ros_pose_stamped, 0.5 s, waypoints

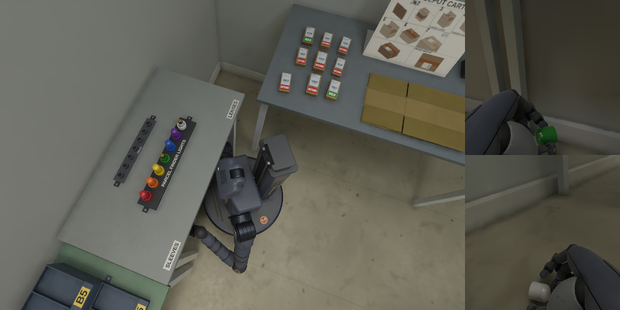R -37 -847 27, -5 -71 -71, -100 7 0, 26, tips 15 18 124, 15 75 125, 6 43 75, -10 40 66, -22 39 59. L 457 40 268, 29 -62 -73, -95 -6 -32, 12, tips 16 -27 124, 16 -63 126, 7 -45 63, -11 -43 56, -22 -42 51. Base. Camera 143 249 1777, -9 -33 -94, -96 27 0
right_pose: {position: {x: -0.0368, y: -0.8467, z: 0.0268}, orientation: {x: 0.628, y: -0.677, z: 0.262, w: 0.279}}
right_gripper: {position: 0.0260}
right_thumb: {thumb_x: 0.0152, thumb_y: 0.0182, thumb_z: 0.1244}
right_index: {index_x: 0.0153, index_y: 0.0750, index_z: 0.1251}
right_middle: {middle_x: 0.0062, middle_y: 0.0433, middle_z: 0.0746}
right_ring: {ring_x: -0.0097, ring_y: 0.0398, ring_z: 0.0660}
right_little: {little_x: -0.0215, little_y: 0.0394, little_z: 0.0594}
left_pose: {position: {x: 0.4575, y: 0.0400, z: 0.2683}, orientation: {x: 0.641, y: -0.674, z: 0.349, w: 0.118}}
left_gripper: {position: 0.0117}
left_thumb: {thumb_x: 0.0156, thumb_y: -0.0274, thumb_z: 0.1243}
left_index: {index_x: 0.0156, index_y: -0.0630, index_z: 0.1259}
left_middle: {middle_x: 0.0066, middle_y: -0.0453, middle_z: 0.0630}
left_ring: {ring_x: -0.0105, ring_y: -0.0434, ring_z: 0.0557}
left_little: {little_x: -0.0220, little_y: -0.0418, little_z: 0.0510}
base: {forward: 0.0000, left: 0.0000, turn_left: 0.000}

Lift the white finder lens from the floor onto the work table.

right_pose: {position: {x: -0.0374, y: -0.8468, z: 0.0192}, orientation: {x: 0.628, y: -0.677, z: 0.262, w: 0.279}}
right_gripper: {position: 0.0257}
right_thumb: {thumb_x: 0.0148, thumb_y: 0.0182, thumb_z: 0.1243}
right_index: {index_x: 0.0153, index_y: 0.0753, index_z: 0.1250}
right_middle: {middle_x: 0.0062, middle_y: 0.0434, middle_z: 0.0747}
right_ring: {ring_x: -0.0098, ring_y: 0.0400, ring_z: 0.0661}
right_little: {little_x: -0.0211, little_y: 0.0386, little_z: 0.0586}
left_pose: {position: {x: 0.4574, y: 0.0401, z: 0.2683}, orientation: {x: 0.641, y: -0.674, z: 0.349, w: 0.118}}
left_gripper: {position: 0.0000}
left_thumb: {thumb_x: 0.0170, thumb_y: -0.0395, thumb_z: 0.1213}
left_index: {index_x: 0.0166, index_y: -0.0519, index_z: 0.1224}
left_ring: {ring_x: -0.0103, ring_y: -0.0428, ring_z: 0.0558}
left_little: {little_x: -0.0214, little_y: -0.0411, little_z: 0.0510}
base: {forward: 0.0001, left: 0.0000, turn_left: 0.000}
